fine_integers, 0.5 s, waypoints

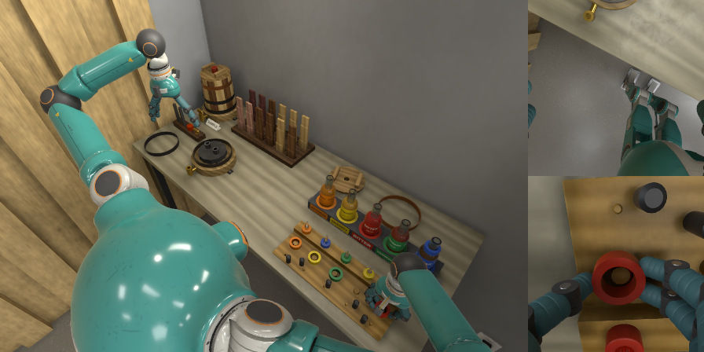R 382 -357 848, 0 0 -100, 0 100 0, 33, tips 0 -25 145, 12 26 147, -12 25 146. L 306 398 1172, 0 0 -100, 42 -91 0, 126, tips 0 75 145, 12 -74 147, -12 -74 147. Base. Camera -46 -370 1726, 47 51 -72, 70 -72 -5
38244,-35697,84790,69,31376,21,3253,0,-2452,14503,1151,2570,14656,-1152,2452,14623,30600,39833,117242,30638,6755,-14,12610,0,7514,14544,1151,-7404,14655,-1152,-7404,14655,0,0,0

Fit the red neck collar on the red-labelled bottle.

40645,-33746,94323,62,31360,4,1736,0,-1246,14113,1151,1464,14353,-1151,1535,14409,30574,39854,117261,30634,6757,-6,12610,0,7514,14544,1151,-7404,14655,-1151,-7404,14655,-2,0,1
